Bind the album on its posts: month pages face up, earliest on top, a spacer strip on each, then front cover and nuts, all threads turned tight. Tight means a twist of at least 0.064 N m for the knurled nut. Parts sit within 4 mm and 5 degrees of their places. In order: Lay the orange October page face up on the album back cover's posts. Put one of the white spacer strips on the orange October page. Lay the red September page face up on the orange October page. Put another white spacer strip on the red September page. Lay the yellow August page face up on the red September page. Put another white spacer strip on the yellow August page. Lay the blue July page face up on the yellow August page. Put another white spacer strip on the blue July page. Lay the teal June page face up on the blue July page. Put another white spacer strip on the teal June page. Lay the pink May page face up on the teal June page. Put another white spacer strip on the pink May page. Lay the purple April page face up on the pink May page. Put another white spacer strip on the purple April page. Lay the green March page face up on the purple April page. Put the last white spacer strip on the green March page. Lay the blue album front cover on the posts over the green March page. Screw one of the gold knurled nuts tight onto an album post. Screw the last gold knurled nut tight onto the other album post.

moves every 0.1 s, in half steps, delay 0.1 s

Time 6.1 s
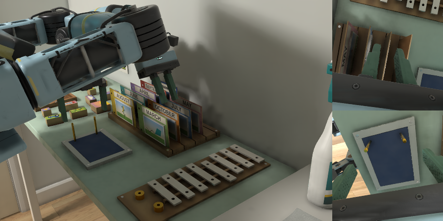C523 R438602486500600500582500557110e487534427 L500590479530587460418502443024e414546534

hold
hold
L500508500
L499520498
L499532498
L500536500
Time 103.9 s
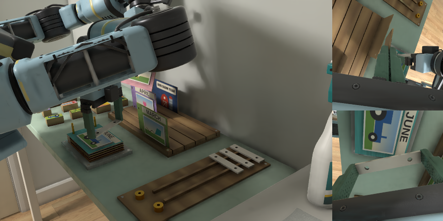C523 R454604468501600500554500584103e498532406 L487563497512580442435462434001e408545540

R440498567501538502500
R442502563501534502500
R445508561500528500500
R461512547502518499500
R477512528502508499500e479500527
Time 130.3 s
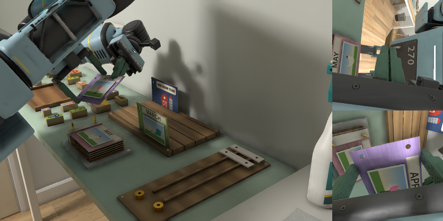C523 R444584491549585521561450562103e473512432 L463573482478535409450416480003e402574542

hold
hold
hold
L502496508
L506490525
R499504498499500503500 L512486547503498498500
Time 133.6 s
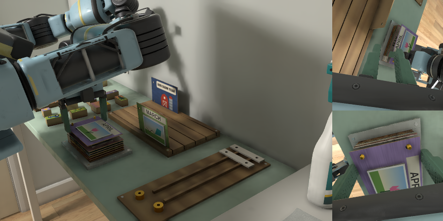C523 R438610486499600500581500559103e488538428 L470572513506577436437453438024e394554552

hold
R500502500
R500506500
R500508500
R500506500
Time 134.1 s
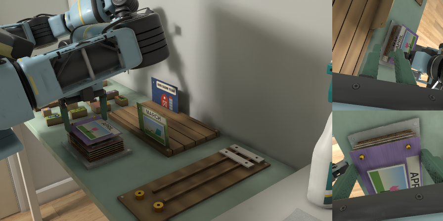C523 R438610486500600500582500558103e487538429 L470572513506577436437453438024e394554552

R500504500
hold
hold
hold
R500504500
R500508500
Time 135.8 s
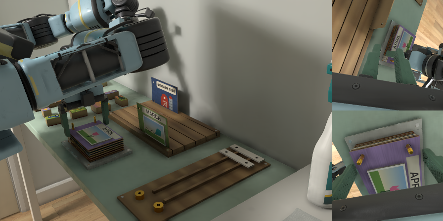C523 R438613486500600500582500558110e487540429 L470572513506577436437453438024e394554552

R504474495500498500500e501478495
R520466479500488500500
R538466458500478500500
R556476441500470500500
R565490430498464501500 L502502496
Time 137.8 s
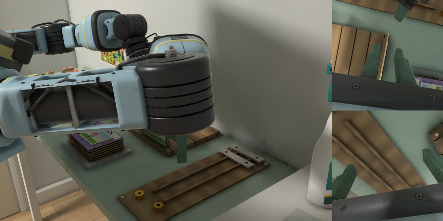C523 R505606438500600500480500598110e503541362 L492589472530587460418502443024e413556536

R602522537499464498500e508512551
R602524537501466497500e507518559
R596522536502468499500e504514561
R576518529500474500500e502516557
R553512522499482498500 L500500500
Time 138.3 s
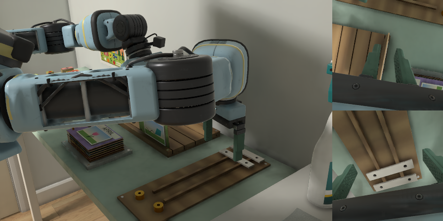C523 R533612447499600500450500587110e505545376 L492589472530587460418502443024e412556536

R526506512501490497500
R508500505
hold
hold
hold
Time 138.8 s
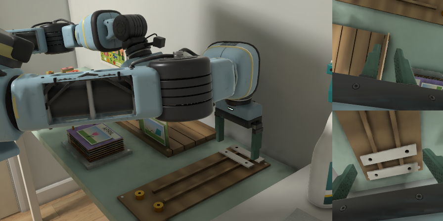C523 R540614450500600500442500582110e505547382 L492589472530587460418502443024e412556536

hold
R500508500 L503510501
R500516500500498500500 L504524502
R501528502 L504536502
R501532502 L503542501
R498526501 L501534502
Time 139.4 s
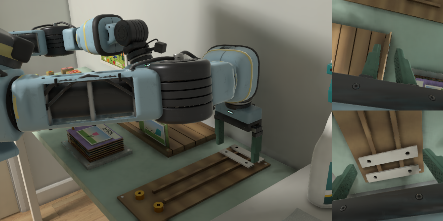C523 R540617450500600500442500581110e505548383 L492594472530587460418502443024e412558535

R500516500 L500522500
R499508498 L500510500
hold
hold
hold
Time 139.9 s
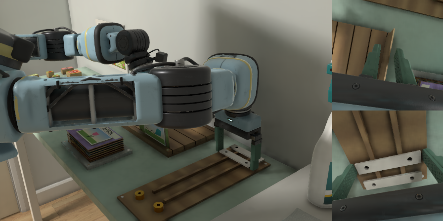C523 R540621450500600500442500581110e505550383 L493599472530587460418502443024e412562535

R500500500500500500494 L500500500500500500494
hold
R500500500500500500494 L500500500500500500494
L500500500500500500494
hold
L500500500500500500496
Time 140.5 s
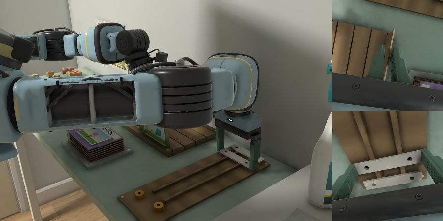C523 R540621450500600500442500581103e505550383 L493599472530587460418502443012e412562535

hold
L500500500500500500497
hold
hold
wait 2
R500498500
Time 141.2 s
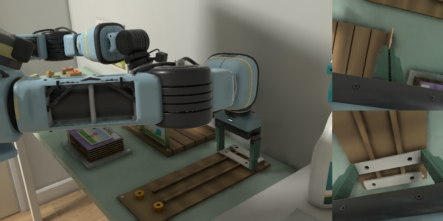C523 R540621450500600500442500581103e505550383 L493599472530587460418502442001e412562535

R500488500
R497476499 L500498500
R477464493500506500500 L500492500
R453456484500516500500 L500480500
R426464474500524500500 L500460500
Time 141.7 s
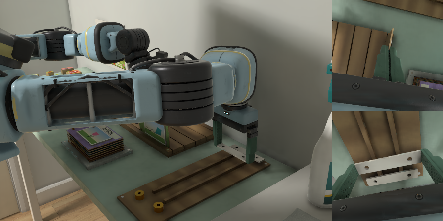C523 R536615449500600500445500583103e505548381 L493598472530587460418502442001e412561535

R406478468501530502500e493476439 L500438500e502460503
R397484464499534503500 L499422498
R397484464499534503500 L499414498
R395484470501536502500 L499410498
R396486478501536502500 L498412504498498501500
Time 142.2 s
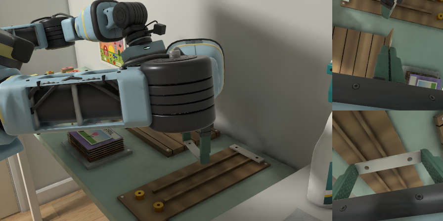C523 R510609440501600500472500596103e503542365 L493579472530587460418502443001e413552535

R399486491498536501500e500486496 L494430525492494510500
R403488505498538501500 L490452550485490518500
R410492521499538503500 L487474568481488523500
R416494534501538502500 L483490573479486524500
R421494547501538502500 L483494573478486525500
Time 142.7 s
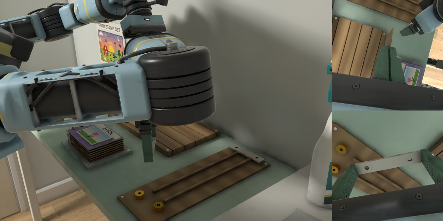C523 R484606441500600500507500600103e503540365 L490564484521585452424484437001e412544536

R425494557501538502500 L485494568479486524500
R429496564501538502500e495478596 L490496553485490518500e495504508
R432496569501538502500e489476602 L494496532493494511500e494496506
R432496573500538500500e483486604 L497498514496496505500e496494505
R432496573500538500500e478492599
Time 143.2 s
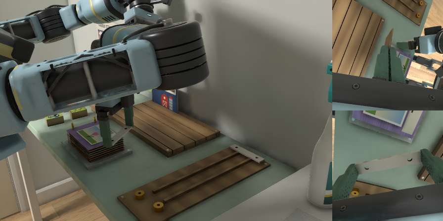C523 R464604458500600500542500591103e503536389 L487563497513580442434463434001e409546540

R432496573501538502500e470492597
R434496572501536502500
R432496573500538500500
R433498571502536499500
R438504568503532501500
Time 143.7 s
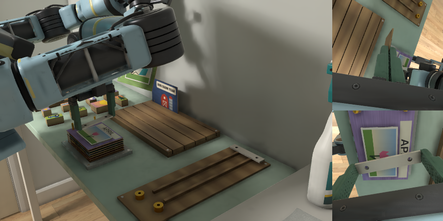C523 R445603478500600499571501570103e494534417 L487563497513580442435463434001e408546540

R447508560501526502500
R465512542500514500500
R483512522
R495508508
hold
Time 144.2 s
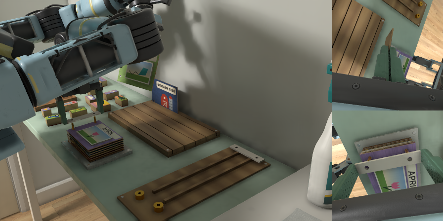C523 R435606490500600499581500559103e484536432 L487563497513580442434463434001e408546540

hold
hold
R500504500501502502500
R500508500
R500514500
R500518500
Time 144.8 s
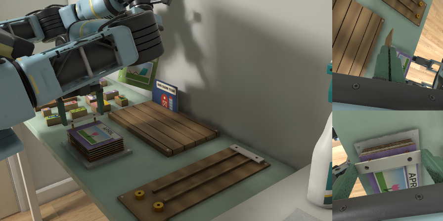C523 R435607490499600500582501558103e485537432 L487563497513580442434463434001e408546540

R500518500
R500512500
R500506500
hold
hold
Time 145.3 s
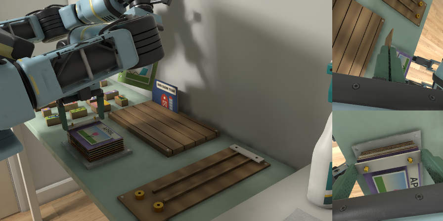C523 R435611490499600500582500558103e485539432 L487563497513580442434463434001e408546540

R500504500e498494501
R500508500
R500508500
R500508500
hold
hold
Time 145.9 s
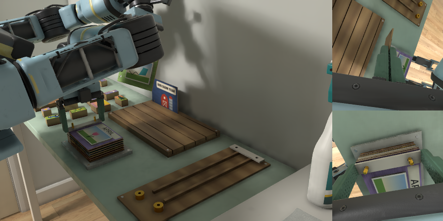C523 R435612490499600500582501558103e484539433 L487563497513580442434463434001e408546540

hold
R500500500500500500510
hold
hold
hold
R500494500
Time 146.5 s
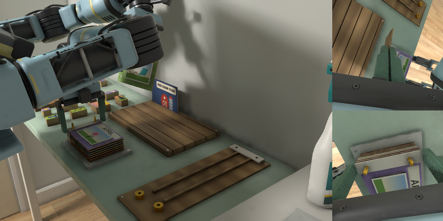C523 R435612490499600500582500558110e484539433 L487563497513580442434463434001e408546540

R500482500
R503460501501498495500 L496502498497502502500
R507434500506496483500 L489504493492502507500
R509424499510496473500 L476510484486504511500
R509430499511494468500 L464516475476506514500
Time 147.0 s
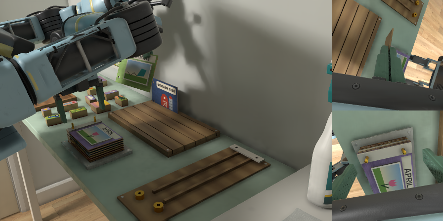C523 R436601490508600503580492559110e483533432 L485563496510578438435458437001e408547540

R510436501510492466500 L457522472469508519500
R513438502512494465500 L456520470468510521500
R512440500513494467500 L456518470470510520500
R511440498511494468500e465440496 L456520470470508520500
R509450499510494473500 L456518470467508520500
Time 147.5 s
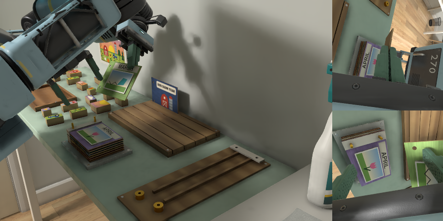C523 R440582490541590517567458561110e473512432 L472569488490556418442430459001e405562543

R505464501507496480500 L456518470468508521500
R504480502503498489500 L462516476474508518500
L474510483479506512500
L485506490488504507500
hold
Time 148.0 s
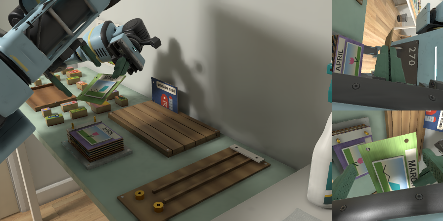C523 R441577490549585520561450561110e470508432 L464573482479535409450416479001e402572542

hold
hold
R504508500
R510514501
R515522505500498500500
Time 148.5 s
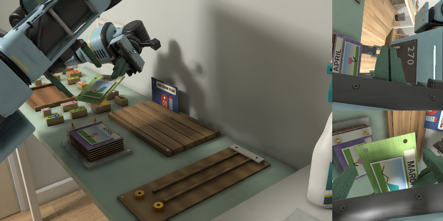C523 R441578490549585520561450561110e471508432 L464573482478535409451415480001e402573542

R516526507
R514522503
R508514502
R504506502
hold
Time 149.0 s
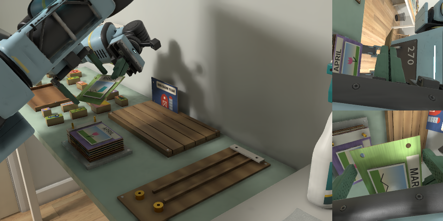C523 R444584491549585521561450562110e473511432 L464573482478535409451415480001e402573542

hold
R500500500500500500494
hold
R500500500500500500494
hold
R500500500500500500494
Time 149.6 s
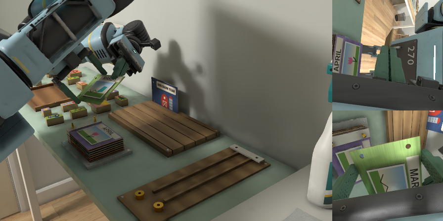C523 R445584491549585521561450562103e473511432 L464573482478535409451415480001e402573542

hold
hold
L500500500500500500523
hold
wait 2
L501496509
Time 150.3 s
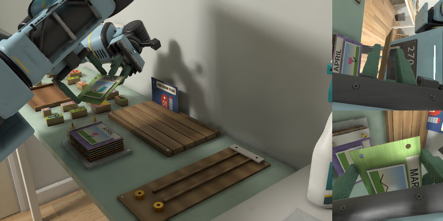C523 R444584491549585521561450562103e473511432 L464573482478535409451415480024e402573542

L506490525
R499504498499500503500 L512486547505498497500
R498510497498502508500 L517486567512496493500
R494518494493504516500 L515492572521494488500e494454517
R490528492491504524500 L512500558528492485500
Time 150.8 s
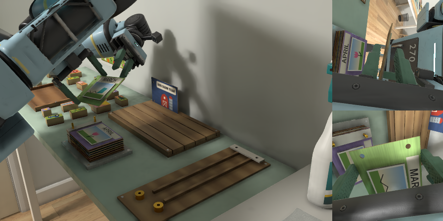C523 R444585491547586520563452562103e474512432 L466570492480539410449418476024e402568543

R488536488491506531500 L511506549532490483500
R487540487488508535500 L512508547531490481500
R486540488487508536500 L510508548533490480500
R486540488487506533500 L508508549534492482500
R487544487488506531500 L509504541527492484500
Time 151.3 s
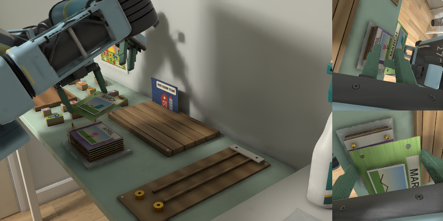C523 R441594488521598508576479561103e482523429 L469572506496565424440438450024e397559549

R488550488490506527500 L507502531521494488500
R493546492493504520500 L504502519512496493500
R498532497 L502502508505498497500
R499516498e498504504
hold
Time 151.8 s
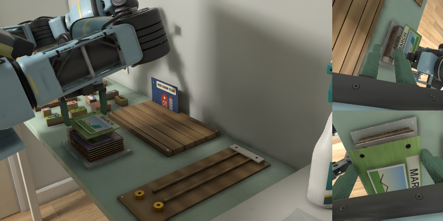C523 R439606485500600500581500559103e488536427 L471573514507576436438453437024e394556552

R500500500
L500498500
hold
R500502500
R500504500
R500510500
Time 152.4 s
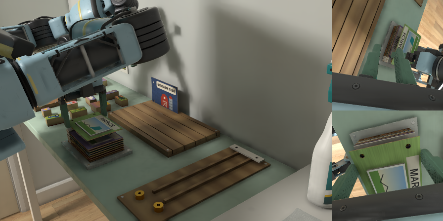C523 R438606485500600500581500559103e487535428 L471572514507576436438453437024e394556552

R500518500
R500520500
R498514501
R500508500
hold
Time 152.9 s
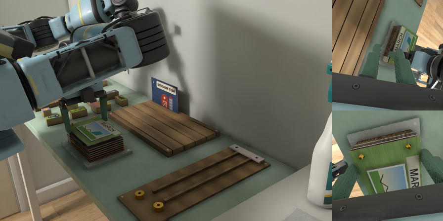C523 R438610486500600500581500559103e487537428 L471572514507576436438453437024e394556552

hold
R500500500
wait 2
R500502500
R500504500
R500504500
R500504500
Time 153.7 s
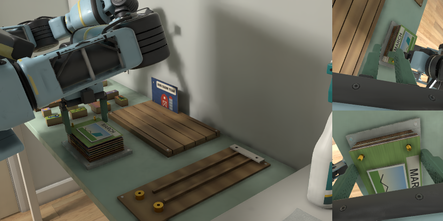C523 R438611486500600500581500559103e487538428 L471572514507576436438453437024e394556552

hold
hold
hold
R500500500500500500510
hold
hold
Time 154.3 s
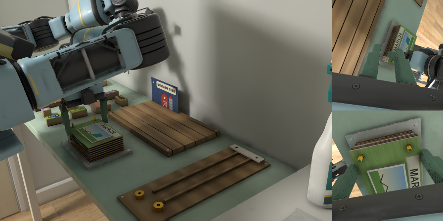C523 R438612486500600500581500559105e487538429 L471572514507576436438453437024e394556552

hold
R500496500
R500488500
R506476494500498500500
R514462485500494500500
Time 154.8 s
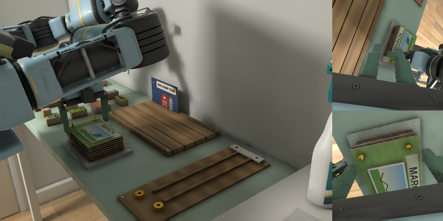C523 R439610485500600500581500559110e487538428 L471572514507576436438453437024e394556552

R532464467500484500500
R554480442500472500500
R568492427500466500500e547494411 L503502501503500501500
R572494422500462500500e544492402 L507506503506502499500
R570494423498462501500 L513510506513504495500
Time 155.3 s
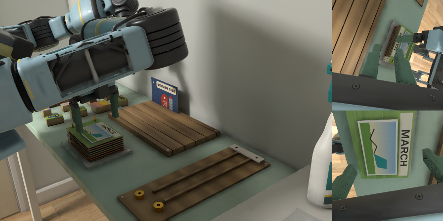C523 R451604472500600501566499576110e496534413 L471573514507577437437454437024e394556552

R570494423497462499500 L522516513524504493500
R573494423499462498500 L528520516530506491500
R573494423500464500500 L534522517533506489500
R575496427500464500500e508508393 L536522521535506488500
R576498433499462498500e500502402 L536522521535506488500
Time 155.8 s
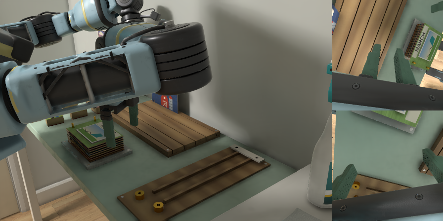C523 R471602450499600501535500594110e503535384 L478578518511590458431476431024e398552549

R579500445499462498500 L536522521535506488500
R585504458499462498500 L536524521535508488500
R591506473500462496500 L536520521537508487500
R596510489500462496500 L536520521537506487500
R601514505500464496500 L536518521535506488500e513486487
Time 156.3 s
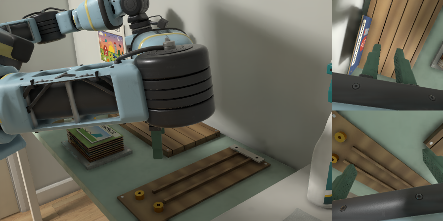C523 R494603439501600501499499600110e502538362 L488584523520597489426507433024e403548545

R604520522501464495500 L536518521535506488500
R603522531500464493500e507506535 L536516521533506489500
R603520539500466493500 L532516518532506490500
R602520541500468493500 L525512515525506492500
R600522542503468493500 L518508510517504494500
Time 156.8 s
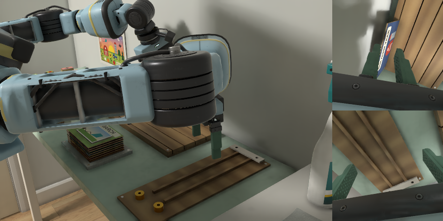C523 R523608445505600502467499594110e504542368 L497589528530594517424534444024e407546541

R597522542503468493500 L510504505510502497500
R589520540501472495500
R571516532501478495500
R546510522501484495500
R524504513501490497500
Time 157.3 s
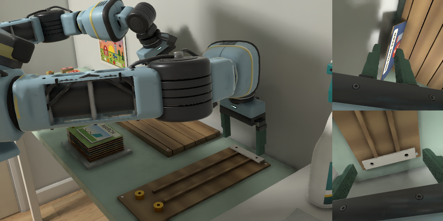C523 R547613455508600506444500583110e504548385 L499589530532592523425539447024e409546540

L499500498
hold
hold
hold
R501508502 L501512502
R501518502 L502524503
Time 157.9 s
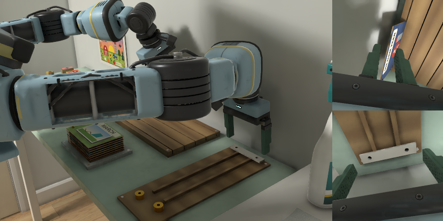C523 R548614456508600506442500582110e504548387 L499589529532592522425539447024e408546540

R498528501 L506534506
R498532501502498499500 L509538507
R500526500 L508530505
R502516499500500500500 L507520503
hold
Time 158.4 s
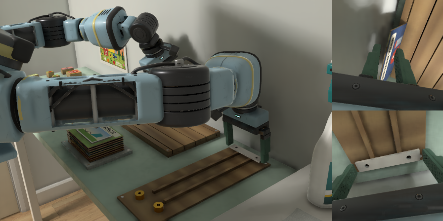C523 R548620456508599507442500581110e504552387 L501598531532592522425539447024e409551539

L501502502
hold
hold
R500500500500500500494 L500500500500500500494
hold
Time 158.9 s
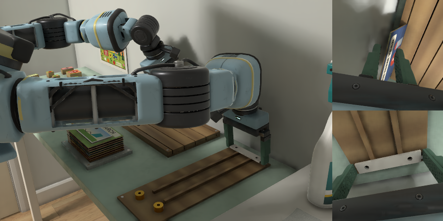C523 R548621456508599506442500581110e504552387 L501599531532592522425539447024e409552539

L500500500500500500494
R500500500500500500494
L500500500500500500496
hold
L500500500500500500497
